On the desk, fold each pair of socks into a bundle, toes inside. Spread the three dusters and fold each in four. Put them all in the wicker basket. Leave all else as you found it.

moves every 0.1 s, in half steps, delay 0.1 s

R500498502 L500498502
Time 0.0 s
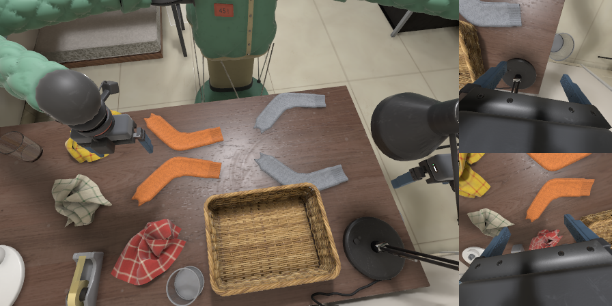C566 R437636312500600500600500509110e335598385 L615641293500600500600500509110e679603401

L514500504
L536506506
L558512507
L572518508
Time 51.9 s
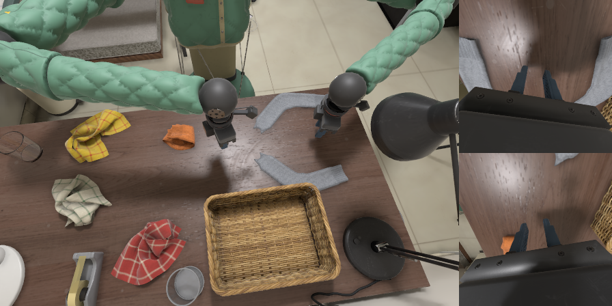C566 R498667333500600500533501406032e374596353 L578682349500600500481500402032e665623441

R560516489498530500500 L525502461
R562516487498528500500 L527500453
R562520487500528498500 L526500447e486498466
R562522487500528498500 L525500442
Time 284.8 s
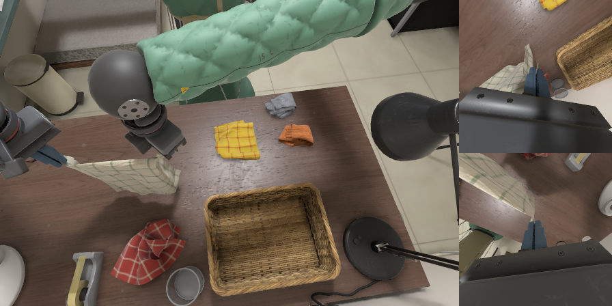C566 R410620299501600500436501423002e319565389 L467620304499600500577501436003e580557364

hold
hold
hold
hold
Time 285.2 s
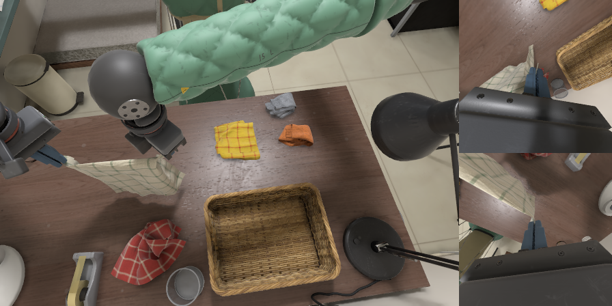C566 R410620299501600500436501423002e319565389 L467620304499600500577501436003e580557364

hold
hold
hold
hold
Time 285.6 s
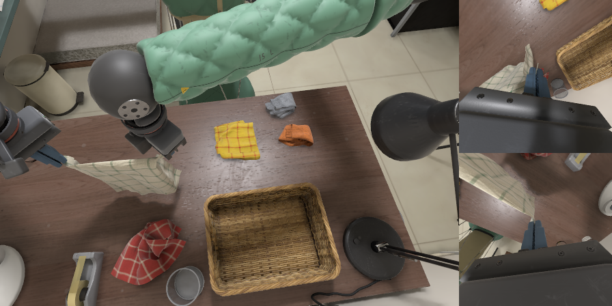C566 R410620299501600500436501423002e319565389 L467620304499600500577501436003e580557364

hold
hold
hold
hold
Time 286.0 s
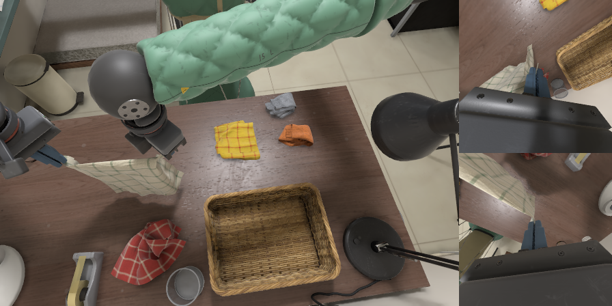C566 R410620299501600500436501423002e319565389 L467620304499600500577501436003e580557364

hold
R502500484 L506500485
R504506468 L506506468
R504514466 L506516464
R503522474 L505524472
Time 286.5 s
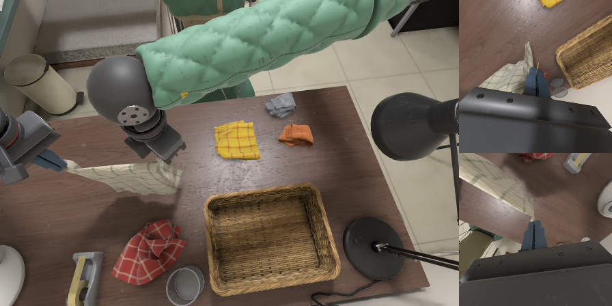C566 R410621295501600500436501423002e322566385 L467621300499600500577501436003e578559363

R502534498 L504534498e485524490
R498542522 L501542524e495524493
R496540540 L501540540e502524496
R496536550 L501536546
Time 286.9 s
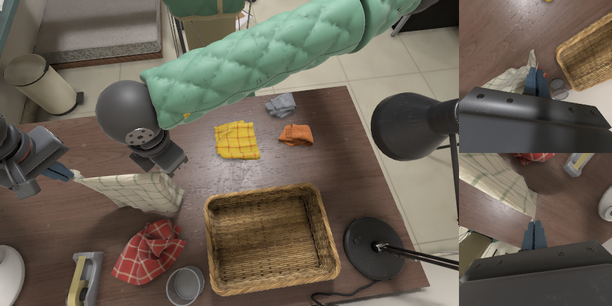C566 R410629295501600500436500423002e320569386 L467629300500600500577500436003e579562362

R496532552e484514514 L500532550
R496530552 L498532554
R494530554 L498532554
R494534556 L500532554
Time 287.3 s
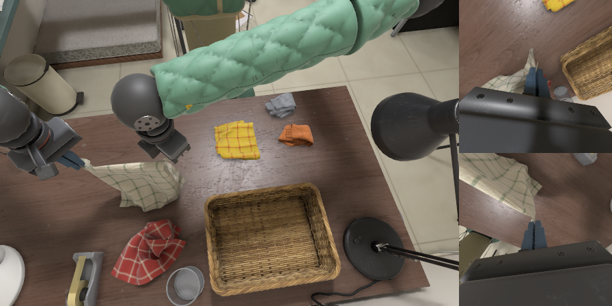C566 R409636305500600499436500423002e315572392 L466636311500600500577500436003e582565363

R496532554 L500532552e502516498
R496532552 L500532552
R496532552 L498532550
R494532552 L498534550
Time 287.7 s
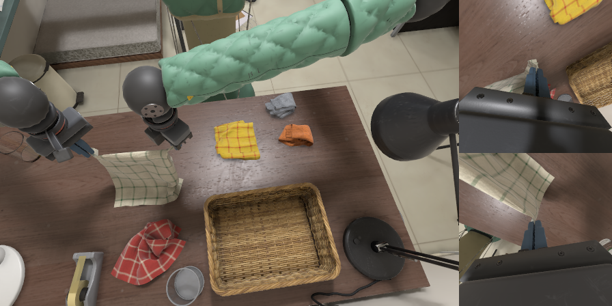C566 R409644316501600500436500423002e310575397 L466644321500600500577500436003e584567363

R494532550e488510515 L498534550
R496532550e488510515 L500534552
R496532552 L500532552
R496534552 L500534552
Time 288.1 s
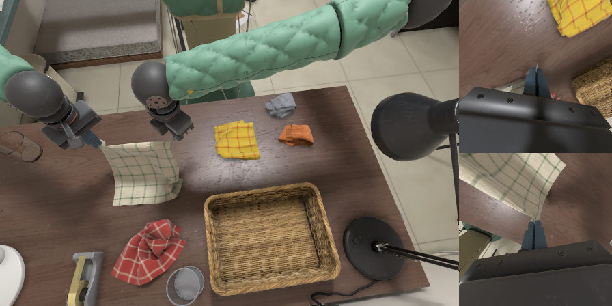C566 R408651326501600500436500423002e306578402 L465651332500600500577500436003e585571363

R494534552 L498534550e494518495
R494536550 L498536550
R496536550 L498536550
R496536552 L500536550
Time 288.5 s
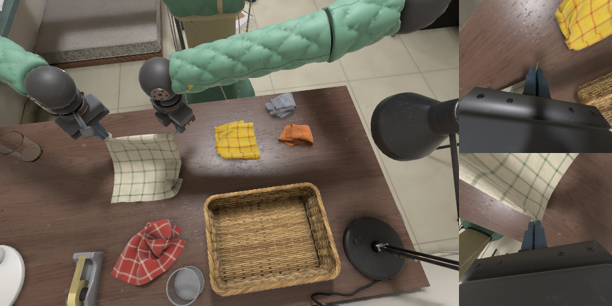C566 R407659337501600500436500423002e303581407 L464659342500600500577500436003e585574363

R496532550 L500534550
R496532552 L498534552
R494532554 L498534554e489522495
R494532556e488510515 L498532556e487518494
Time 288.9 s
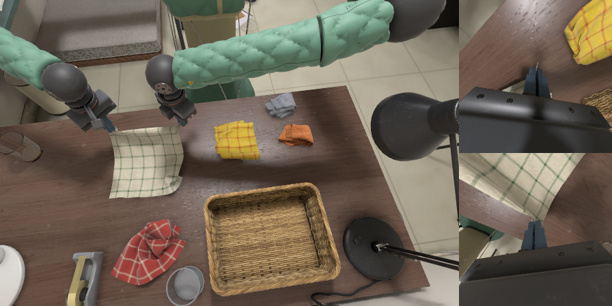C566 R406667347501600500436500423002e300585412 L463667352500600500577500436003e584578362

R496532556 L498530554
R496530552 L498530554
R496538550 L500538550
R495538542 L499540542
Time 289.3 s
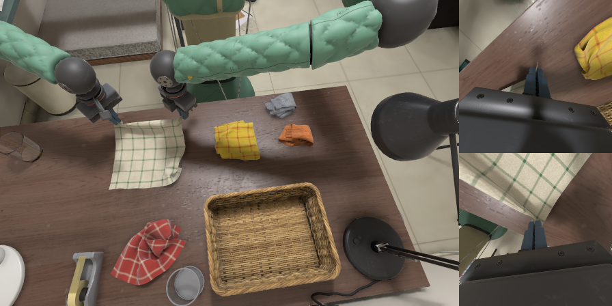C566 R405674358500600500436500423002e297587416 L462674363500600500577500436003e582582361

R497542530 L501544530
R498544518 L502544518
R501538506 L504538504e490524497
R500530496 L504530496
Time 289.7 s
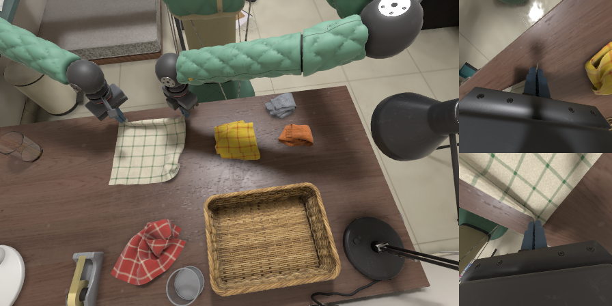C566 R404683363501600500436500423002e297590417 L461683368500600500577500436003e581588361

R500514496 L504516496
R500504500
hold
hold
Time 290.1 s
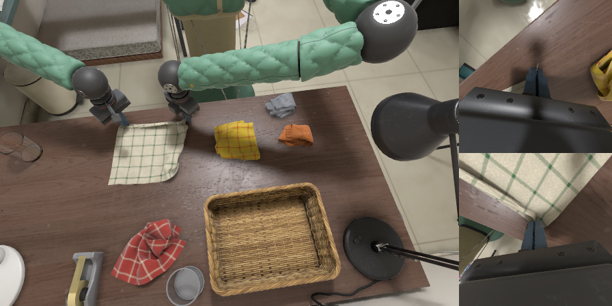C566 R405686362501600500436500423002e298591416 L462686367500600500577500436003e580589361

R500500502500492502500
R500500502500484502500
R500500502500478500500e505494491
R500502502500472500500
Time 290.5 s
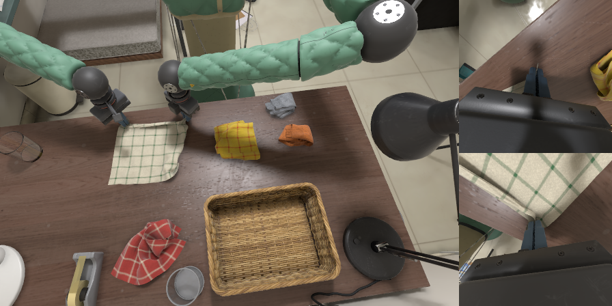C566 R405686362500600500441500419002e298590416 L462686367500600500577500436003e580589361

R502502500500468502500
R502502502500464502500
R502502502500464500500
R502502502500464500500
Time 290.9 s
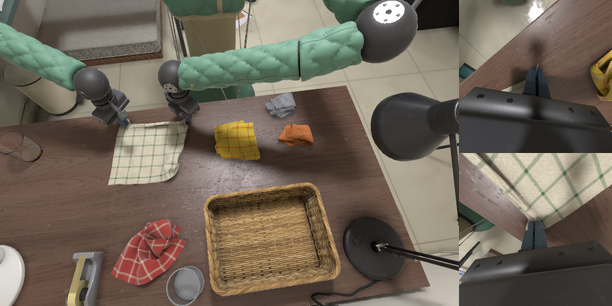C566 R405687362500600500462500407002e298590415 L462686367500600500577500436003e580589361

R502502502500466500500
R502502502500470500500
R502500502500476502500
R502500502500480502500
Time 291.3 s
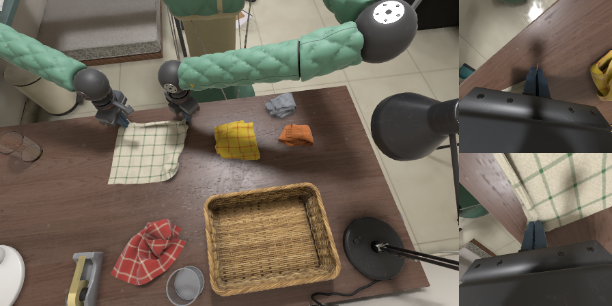C566 R405688362501600500484500401000e298590414 L462686367500600500577500436003e581589361

hold
hold
hold
hold
R502498504500500500507
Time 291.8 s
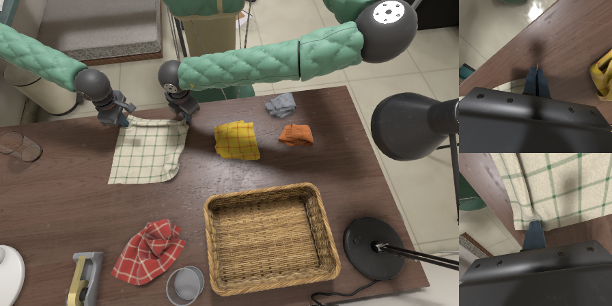C566 R405688362500600500491500400000e298590414 L462686367500600500577500436003e580589361

R501498506500500500510
R501498508e503496494
R501498508500500500508
R503498510
